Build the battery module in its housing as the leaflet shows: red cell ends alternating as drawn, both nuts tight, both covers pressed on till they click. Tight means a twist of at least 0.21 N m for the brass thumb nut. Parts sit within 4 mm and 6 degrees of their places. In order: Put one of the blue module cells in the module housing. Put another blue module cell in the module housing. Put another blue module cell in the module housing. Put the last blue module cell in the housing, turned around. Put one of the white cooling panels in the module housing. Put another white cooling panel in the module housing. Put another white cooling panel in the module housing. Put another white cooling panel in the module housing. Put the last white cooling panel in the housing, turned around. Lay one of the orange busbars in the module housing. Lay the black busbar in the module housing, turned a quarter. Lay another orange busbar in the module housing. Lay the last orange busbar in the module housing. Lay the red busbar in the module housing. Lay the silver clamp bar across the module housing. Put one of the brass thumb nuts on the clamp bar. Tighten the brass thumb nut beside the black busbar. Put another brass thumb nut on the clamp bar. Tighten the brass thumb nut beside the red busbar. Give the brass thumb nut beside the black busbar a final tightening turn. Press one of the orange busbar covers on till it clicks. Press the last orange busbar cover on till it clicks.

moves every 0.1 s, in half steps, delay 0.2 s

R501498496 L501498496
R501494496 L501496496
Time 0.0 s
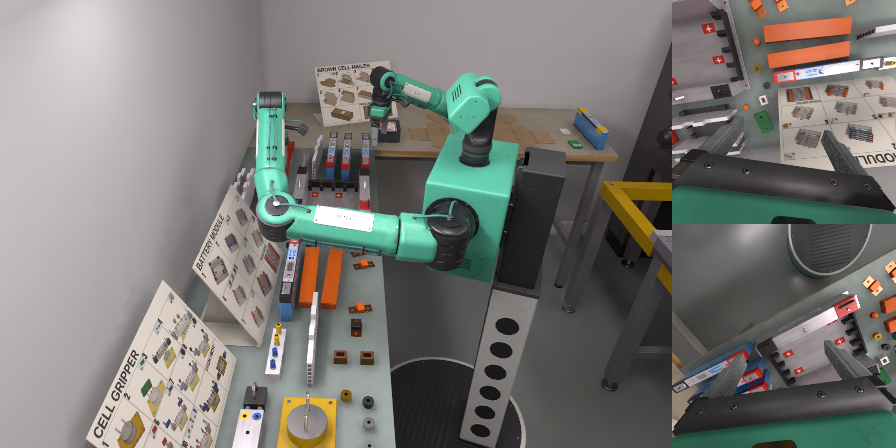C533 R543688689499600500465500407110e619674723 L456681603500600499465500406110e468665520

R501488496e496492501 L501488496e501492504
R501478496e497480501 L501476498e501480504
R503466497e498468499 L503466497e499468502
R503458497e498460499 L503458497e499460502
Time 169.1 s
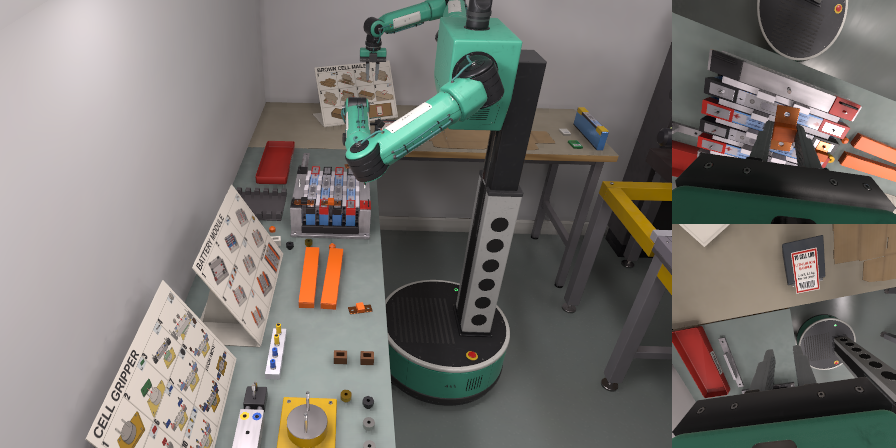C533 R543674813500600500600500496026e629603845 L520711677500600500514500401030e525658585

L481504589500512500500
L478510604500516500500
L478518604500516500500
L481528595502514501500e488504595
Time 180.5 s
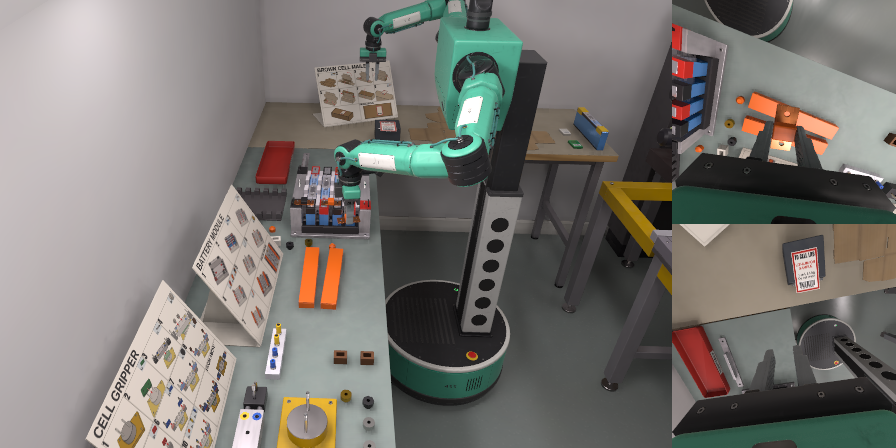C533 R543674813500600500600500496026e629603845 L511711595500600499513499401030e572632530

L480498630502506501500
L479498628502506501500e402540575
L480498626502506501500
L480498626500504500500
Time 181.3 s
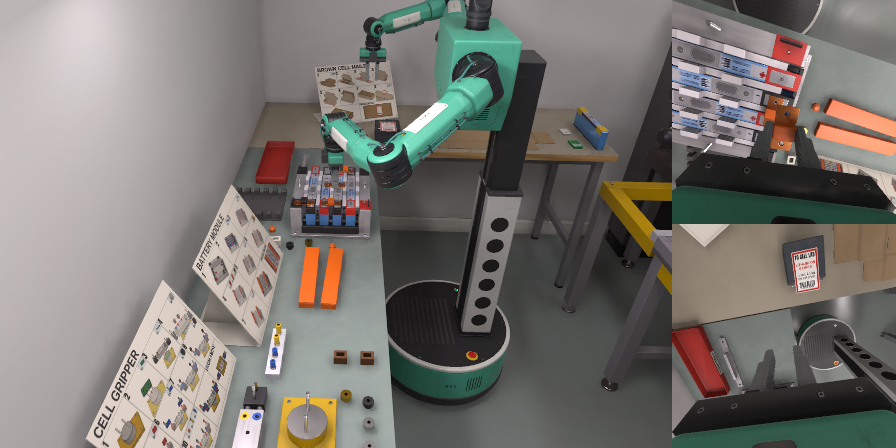C533 R543674814500600500600500496026e629603845 L501711650501600500505500400030e534650563

L480496626500504500500e440512619
L480498624502506501500e452512619
L480500626501506503500e460510622
L480502624501504503500e467508626
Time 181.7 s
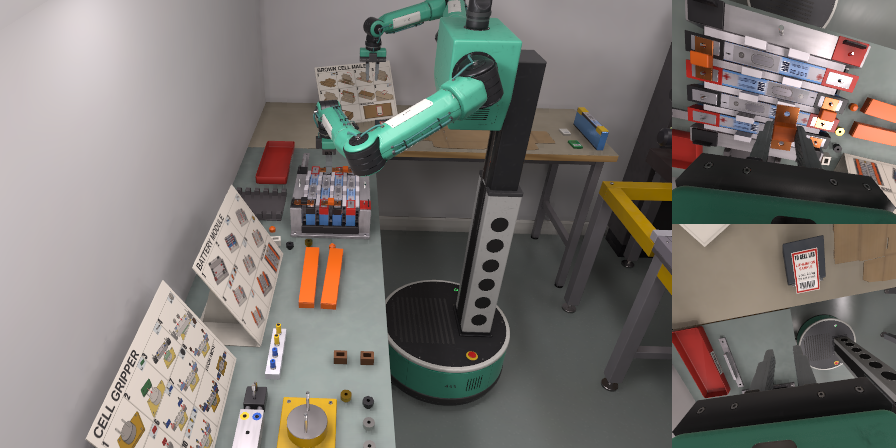C533 R543674814500600500600500496026e629603845 L496711677501600500502500400030e520653588

L481512622502504501500e476506625
L481524616502506501500e487510622
L486542586
L493554553
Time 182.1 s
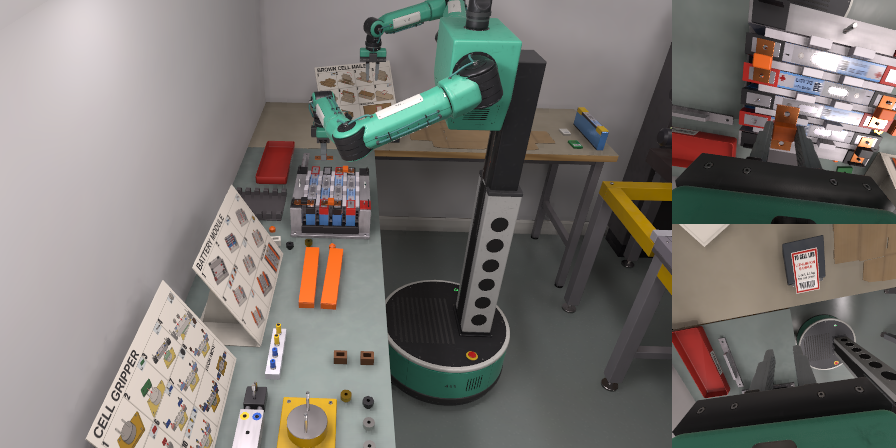C533 R543674814500600500600500496026e629603845 L491714704501600500498500400030e515654614

L498550520
L499538502
L500520494
L501504496
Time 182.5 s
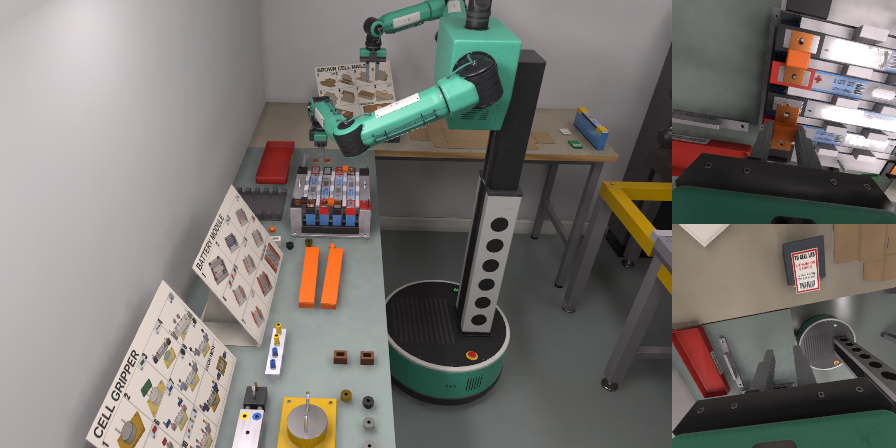C533 R543674814500600500600500496026e629603845 L489725711501600500498500400030e517659623

hold
hold
hold
hold
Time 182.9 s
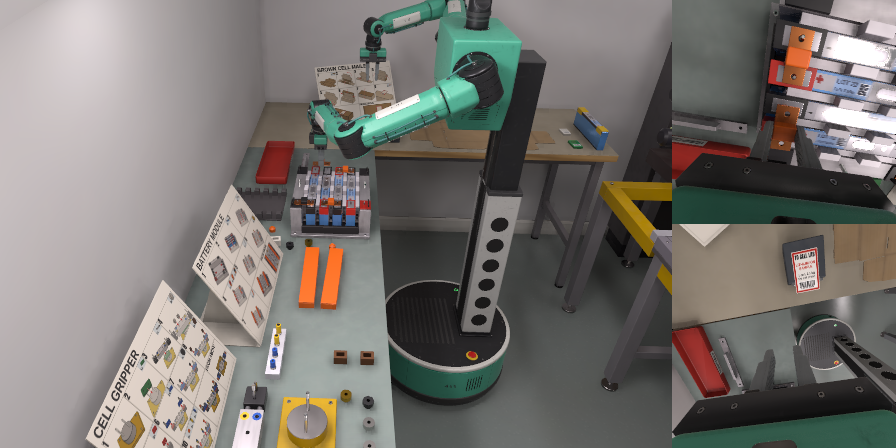C533 R543674814500600500600500496026e629603845 L489726711501600500498500400030e517660623

L501498496
hold
L501498496
hold
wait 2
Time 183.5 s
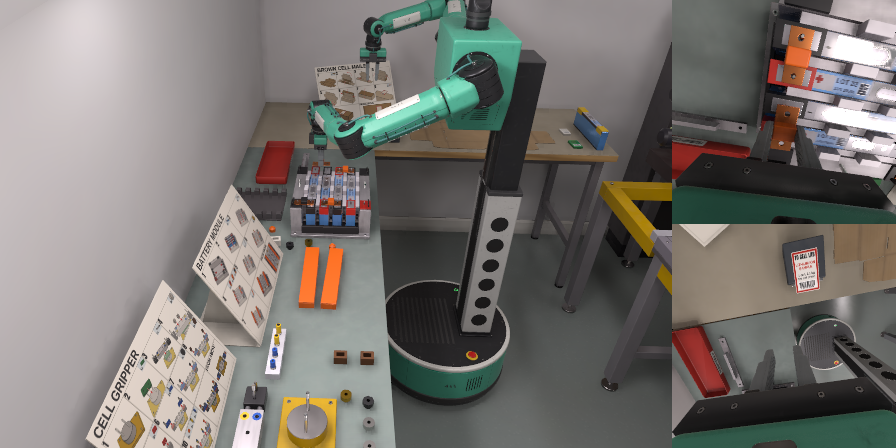C533 R543674814500600500600500496026e629603845 L489726711501600500498500400030e517660622

L503500497
L503504497498500499500
L503508497
L503508499498502499500
L503510499
L503508499
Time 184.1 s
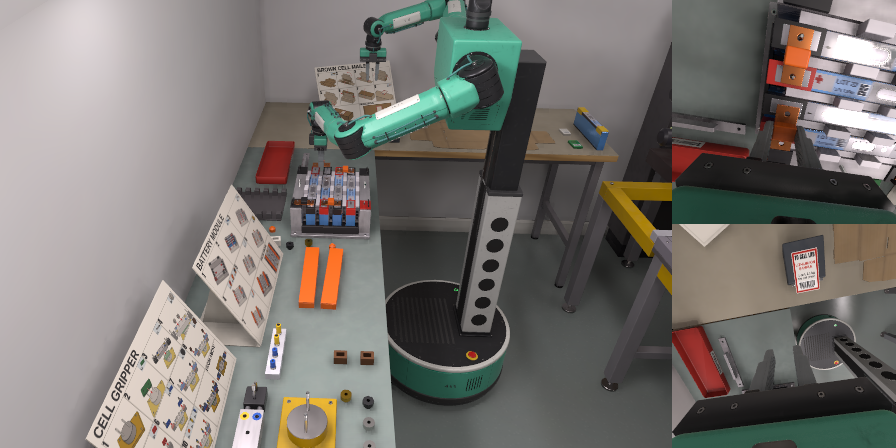C533 R543674814500600500600500496026e629603845 L489727711501600499497499400030e517660623

L503508497
L503508499
L501510498
L501510498
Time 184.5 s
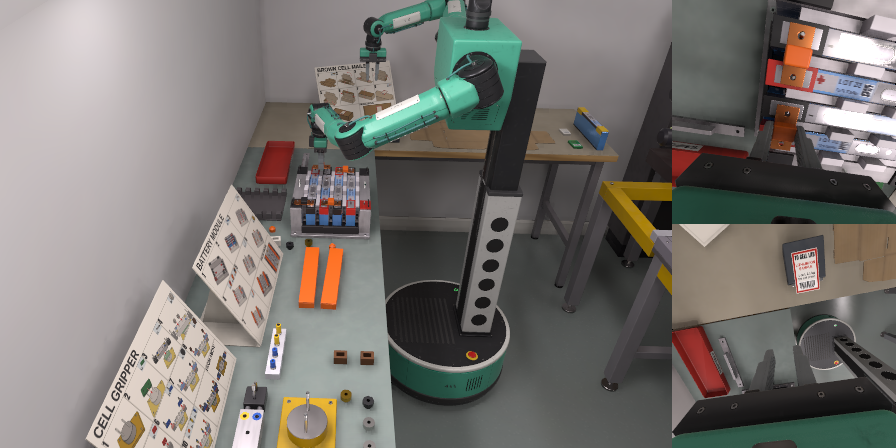C533 R543674814500600500600500496026e629603845 L489729711501600499497499400030e518661624

L503508497
L503508497
L503506497
hold
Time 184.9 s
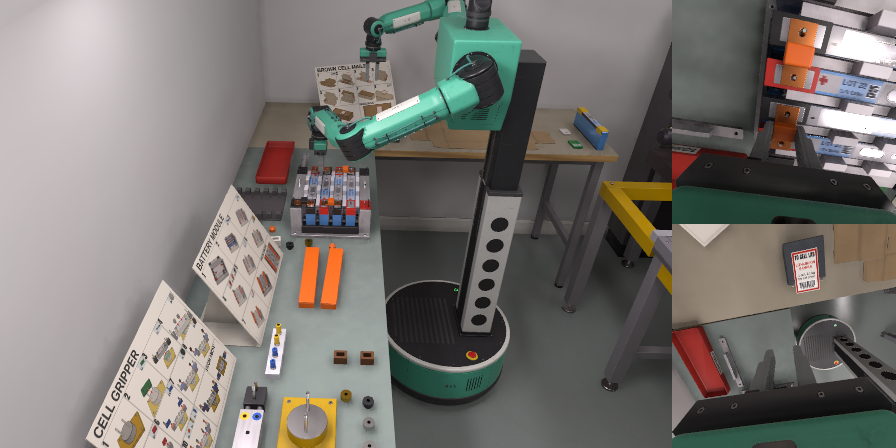C533 R543674814500600500600500496026e629603845 L489732711501600499497499400030e518662624

L503498499
hold
hold
hold
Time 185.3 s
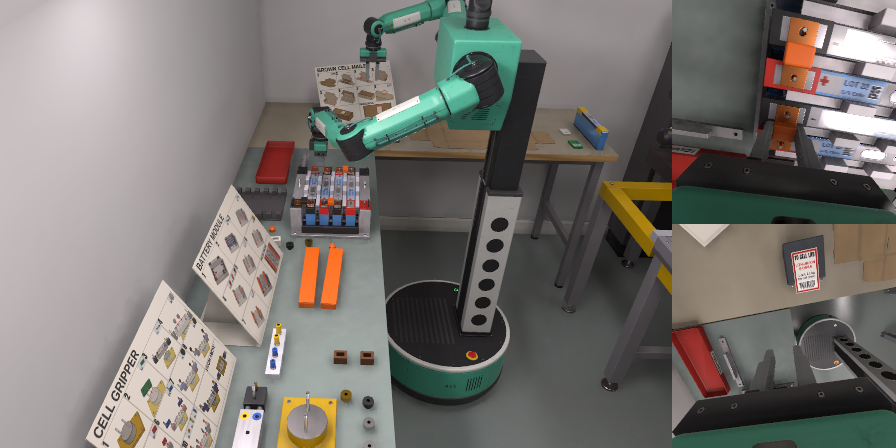C533 R543674814500600500600500496026e629603845 L489732711501600499497499400030e518663624

hold
hold
L501498496500500500515
L501498496500500500511
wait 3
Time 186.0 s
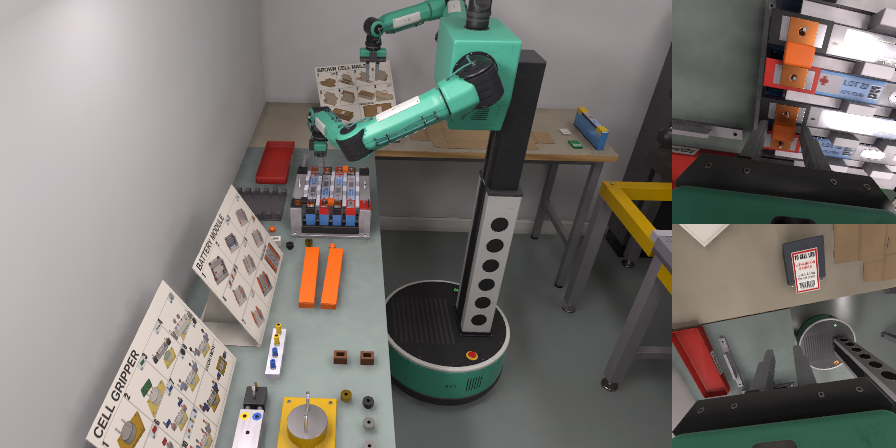C533 R543674814500600500600500496026e629603845 L489732711501600499497499400041e518663624

L503496499
L503488499
L503464499
L504440489
L509424461500504500500
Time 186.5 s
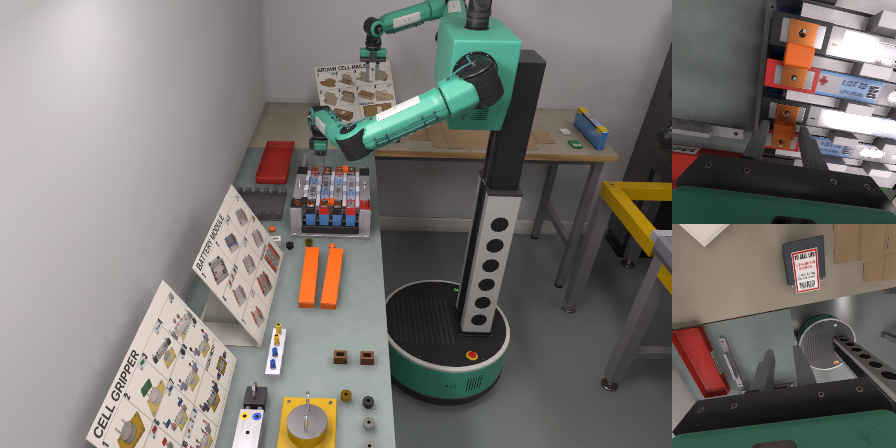C533 R543674814500600500600500496026e629603845 L489729711501600499497499400041e518661624

L516428427500510500500
L521450397500514500500e497474400
L523474379500516500500e508480385
L526492376501516498500e521488385
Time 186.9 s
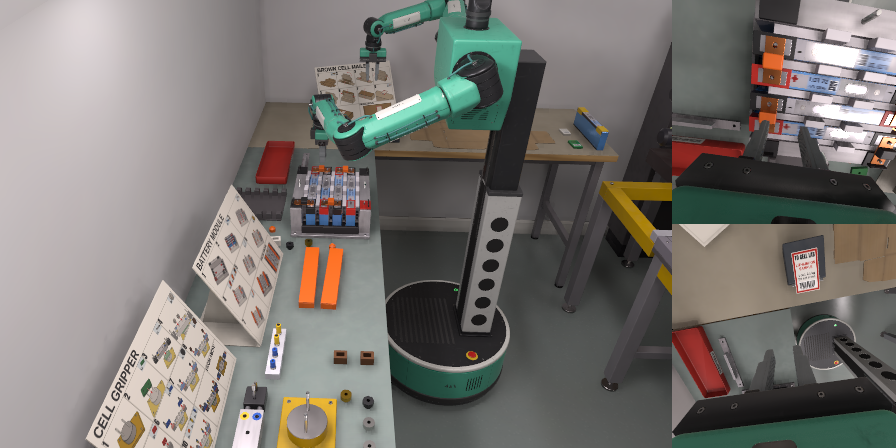C533 R543674814500600500600500496026e629603845 L492716698500600499491499400041e516656608

L526498376501518498500e530488384
L526502376500518500500
L526506376498516499500
L527506374498516499500
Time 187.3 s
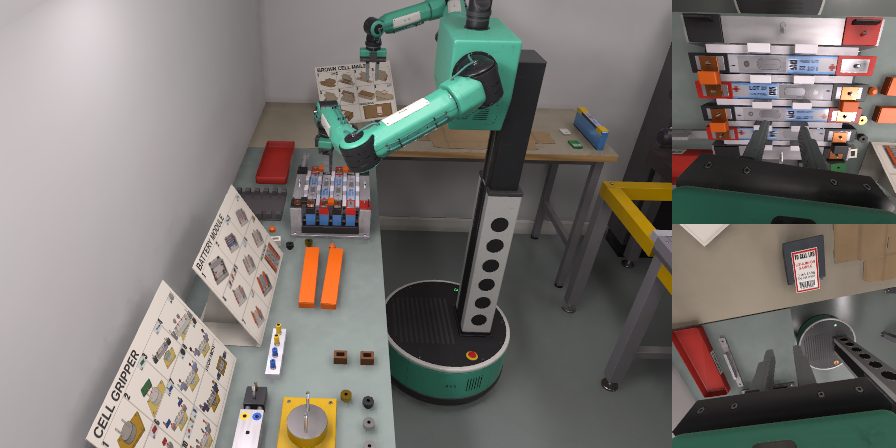C533 R543674814500600500600500496026e629603845 L497715672500600500478500402041e523653583

L526506376500518500500
L527506374500518500500e564470397
L526504376501516498500e567466404
L526504376501516498500e574466409
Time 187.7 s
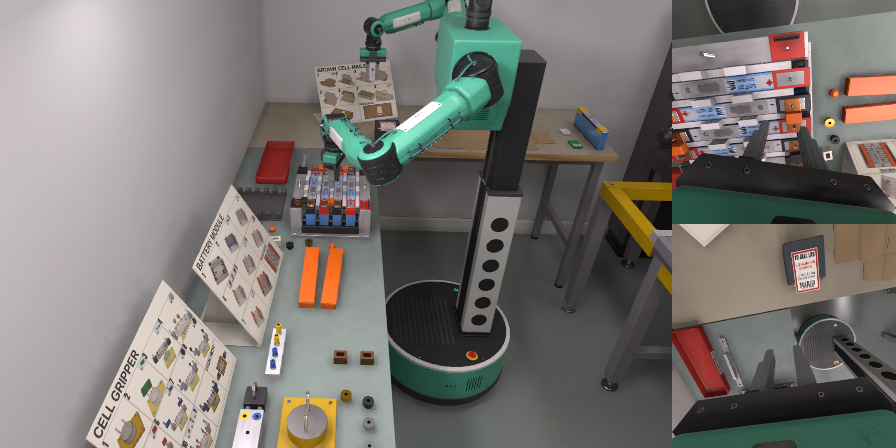C533 R543674814500600500600500496026e629603845 L502716649500600499467499406041e532650565

L526504376500518500500e581466415
L526506376499518502500e584462423
L526506376500516500500
L524504382500516500500
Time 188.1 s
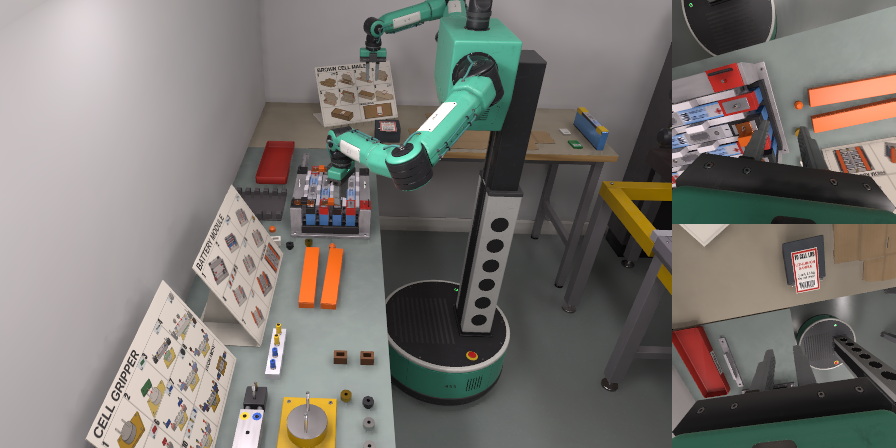C533 R543674814500600500600500496026e629603845 L509717620500600500454500411041e553641541

L521504391500514500500
L518504413500512500500
L516502434498508499500
L511500455498506499500
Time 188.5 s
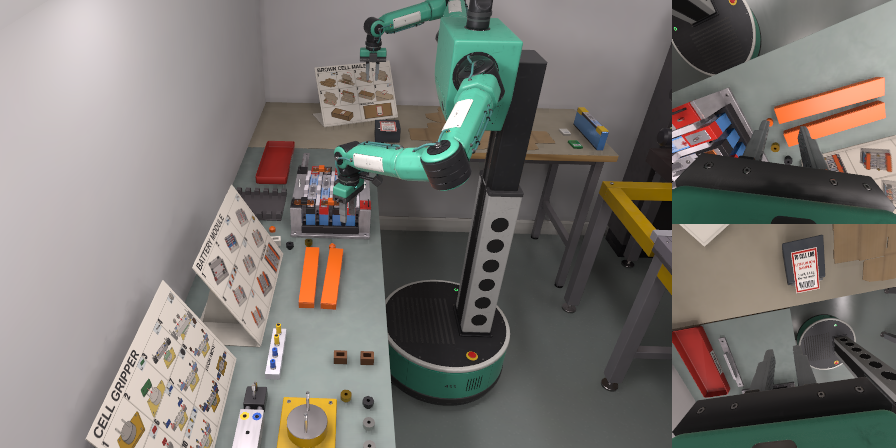C533 R543674813500600500600500496026e629603845 L513718597500600500445500417041e571633531

L507500473500504500500
L504500487
hold
hold
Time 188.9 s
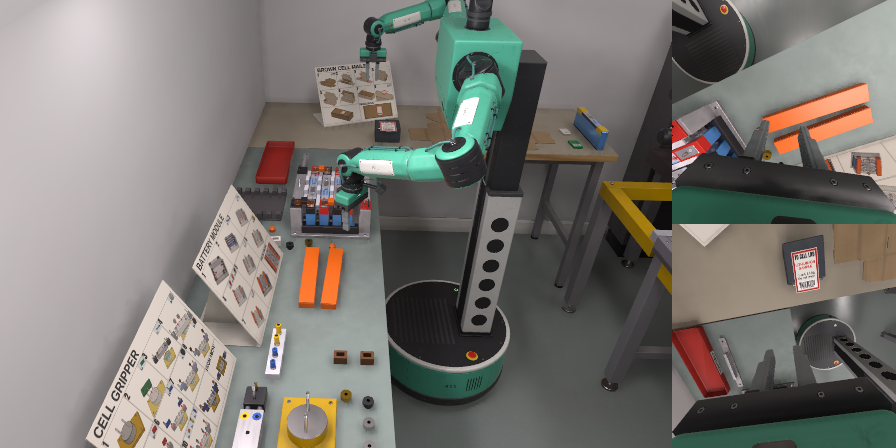C533 R543674813500600500600500496026e629603845 L515719591500600500442500418041e575631529

hold
hold
hold
L501498503
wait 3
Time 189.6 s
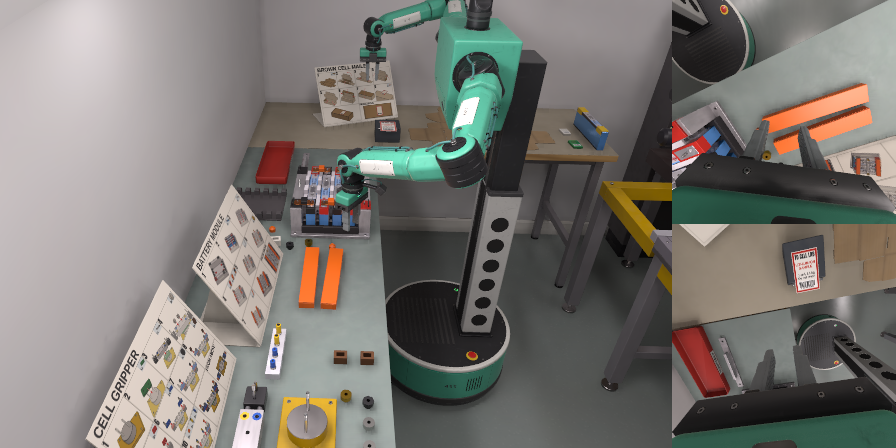C533 R543674813500600500600500496026e629603845 L515718591500600500442500418041e575631528

B500501500
B502508500
B506520500
B510533500
B512543500
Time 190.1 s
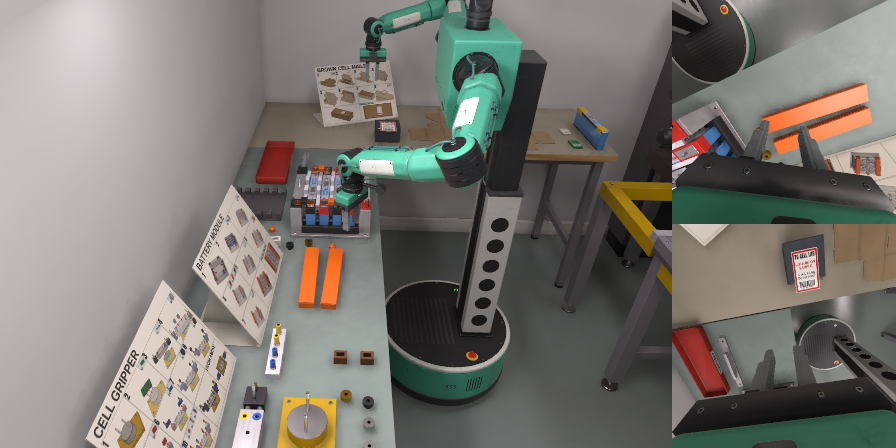C533 R542674812500600500600500496026e627603841 L514718590500600499442500418041e574631525

B515552500
B517557500
L504498501 B517561500
B517562500
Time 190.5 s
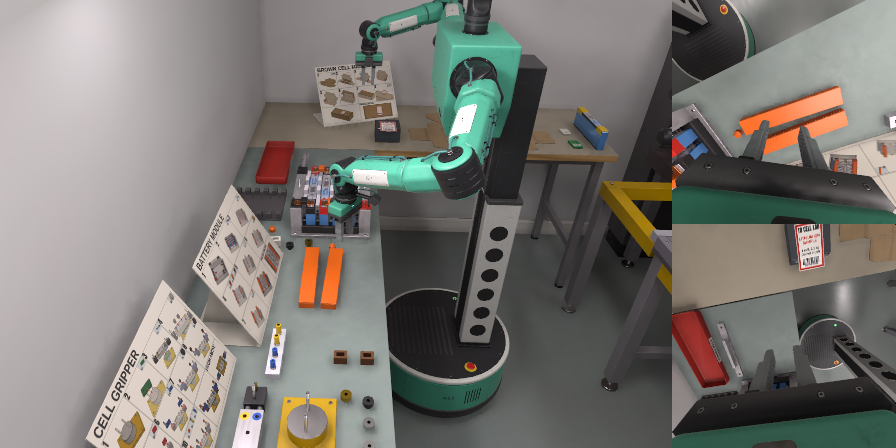C533 R535674792500600500600500496026e620603821 L508719569500600500443500418041e567631504

B517561500
B516555500
B514549500
B512539500
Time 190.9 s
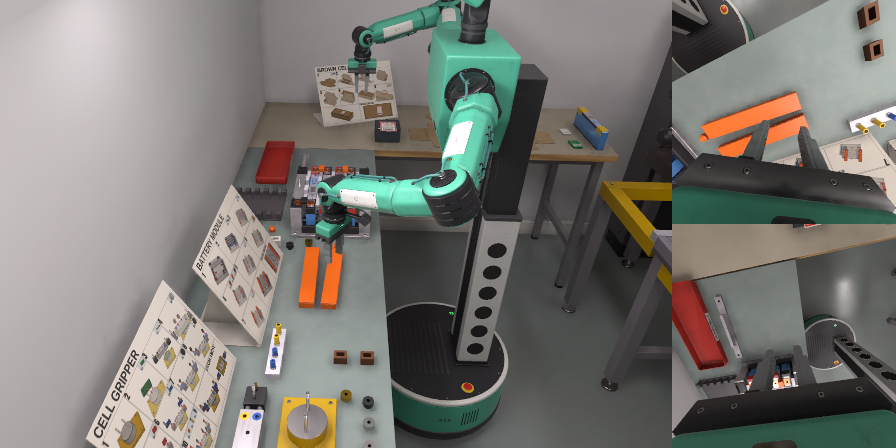C533 R527674767500600500600500496026e612603796 L499719544500600500442500418041e559631479

B508527500
B504515500
hold
hold
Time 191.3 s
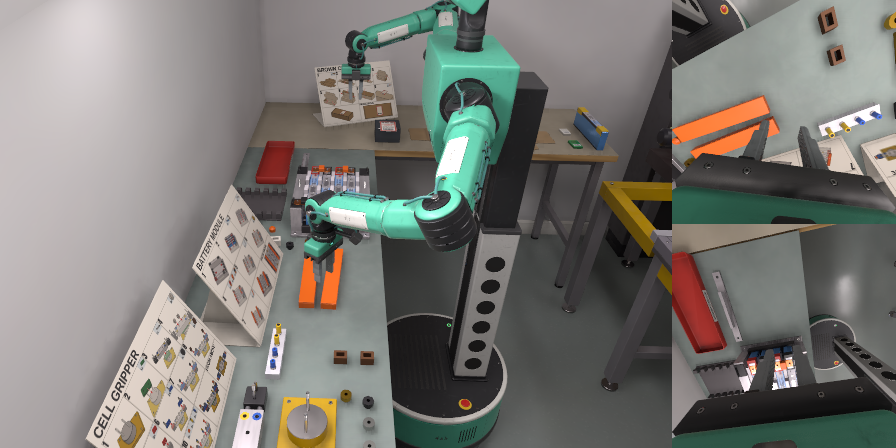C533 R522673751500600501600500496026e609603783 L494719529501600500442501418041e555631467

hold
hold
hold
hold
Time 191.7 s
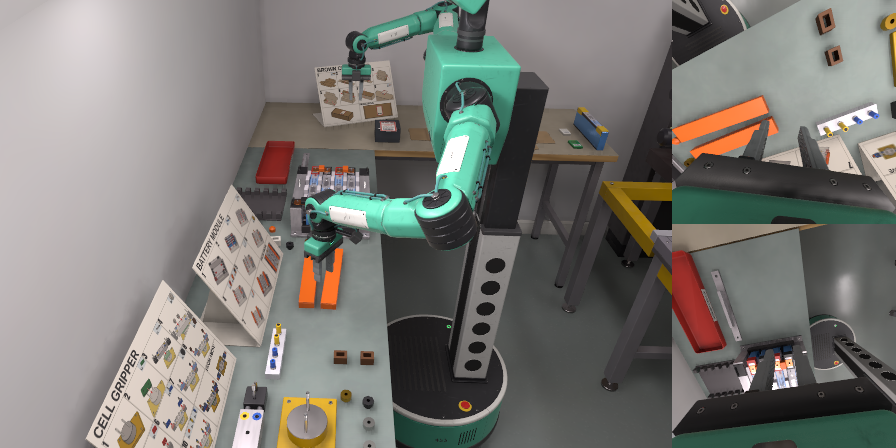C533 R523674752500600500600500496026e608603783 L495718530500600500442500418041e555631467

hold
hold
hold
hold
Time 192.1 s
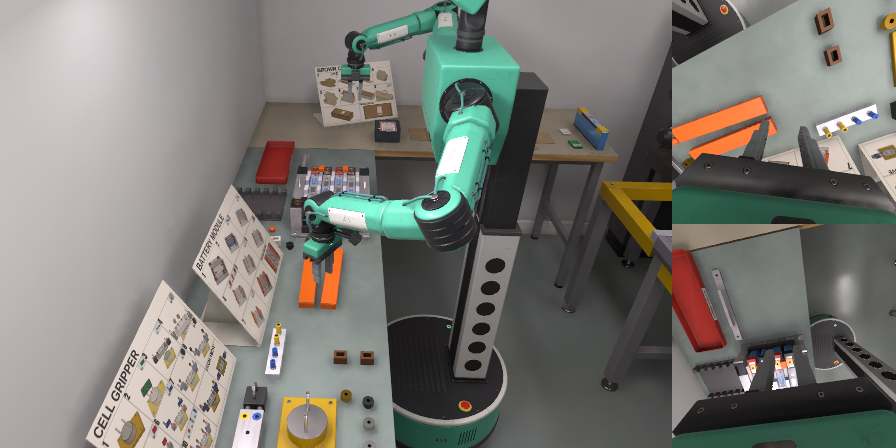C533 R522674751500600500600500496026e608603783 L494719529500600500442500418041e555631467

L507500471500504500500
L514502439500508500500
L521504406500512500500
L525504386500516500500
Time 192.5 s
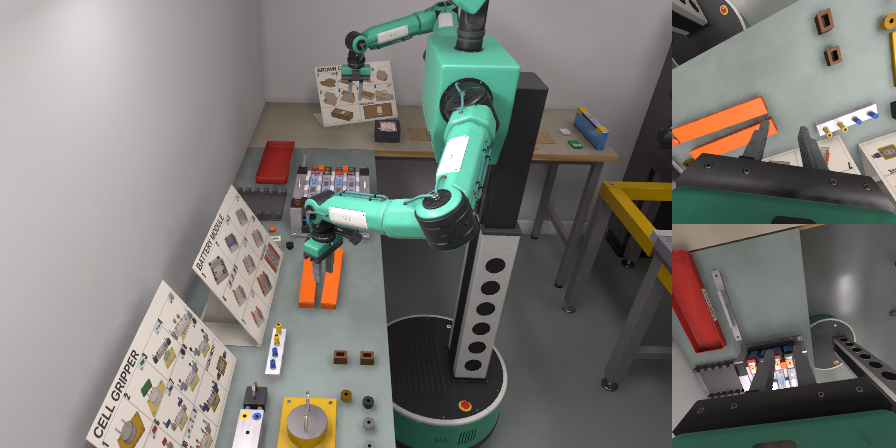C533 R522674752500600500600500496026e608603783 L495719525500600500441500419041e559629465

L527504374500518500500
L527504374499518502500
L526504376499518502500
L524504375500518500500
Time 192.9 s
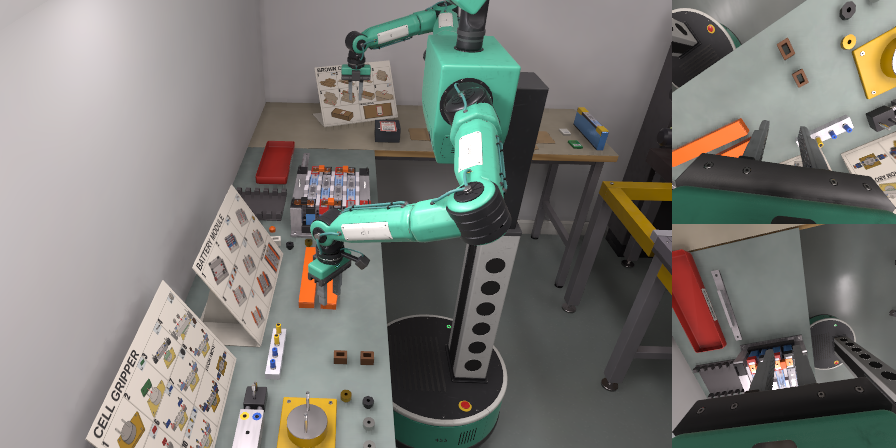C533 R522674752500600500600500496026e608603783 L500720505501600500433500426041e570623462

L526504372500518500500
L527504374500518500500
L527504374499518502500
L527504374499518502500
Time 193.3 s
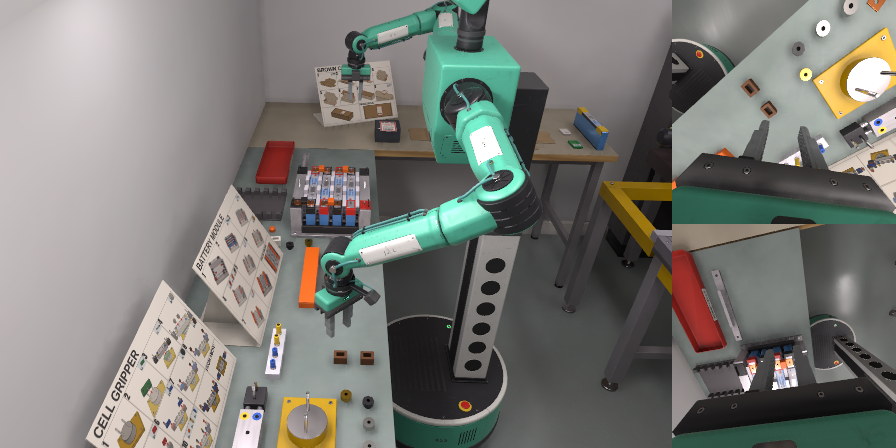C533 R522674752500600500600500496026e608603783 L506721474500600500423501437041e583615460

L527504372498518499500
L527504372498518499500
L527506374499518502500
L527506374499518502500
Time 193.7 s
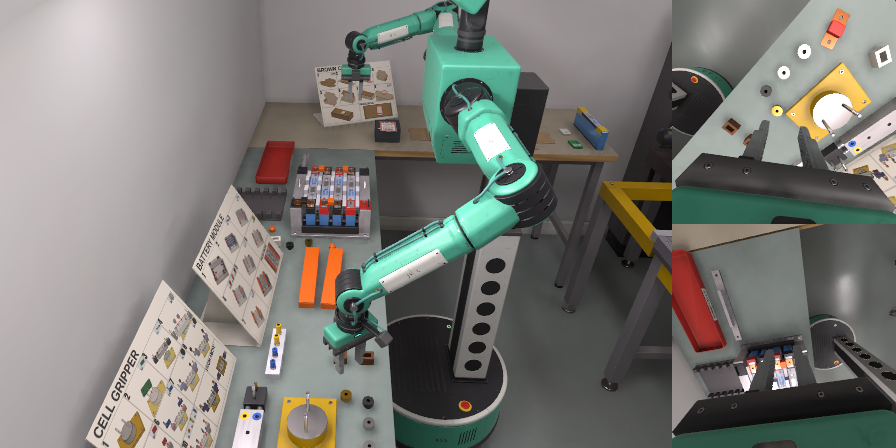C533 R522674751500600500600500496026e608603783 L512722448500600500415501447041e586613460

L526514376498518499500
L524526384498516499500
L518552413498512499500
L512572443497510501500
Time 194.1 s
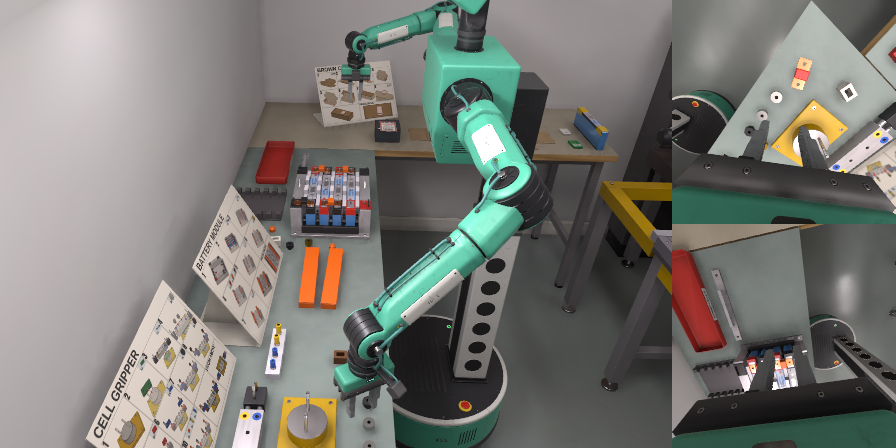C533 R522674751500600500600500496026e608603783 L518725421500600501409500459041e581617460

L507572471e449550508
L506558487e459536510
L503534499
L504518501
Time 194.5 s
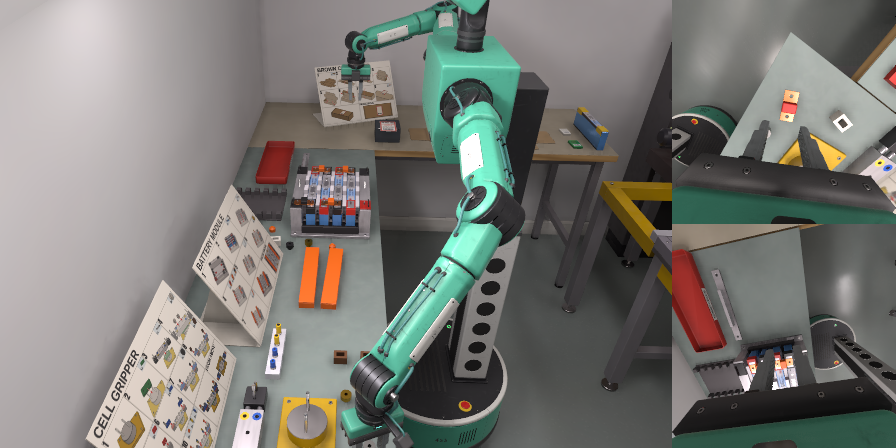C533 R522674751500600500600500496026e608603783 L520737410500600501407500464041e573626462

L503506503500500500500
hold
hold
L494520500
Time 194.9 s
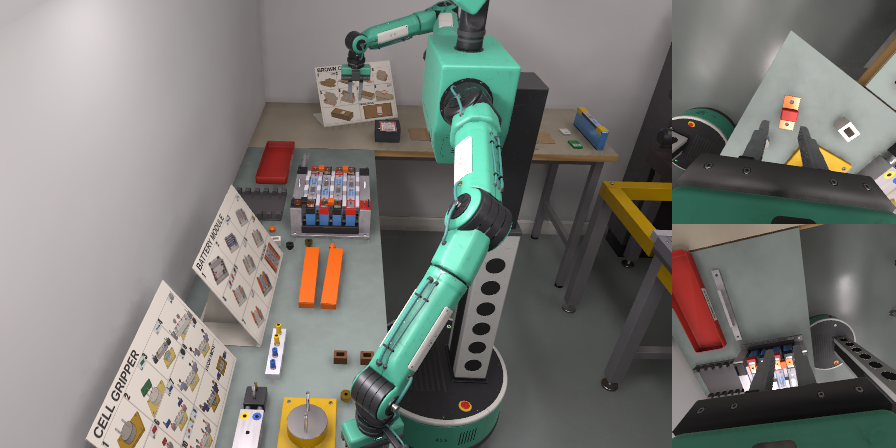C533 R522674751500600500600500496026e608603783 L520742409500600500407500464041e569629463

L488544498
L487556500
L492552497
L498544499
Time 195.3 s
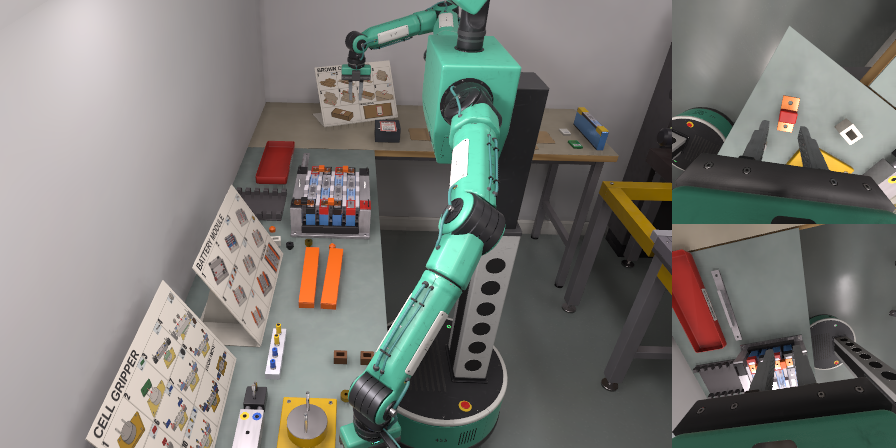C533 R522674751500600500600500496026e608603783 L518748409500600500407500464041e563637465

L502534501
L504524501
L501518503
hold
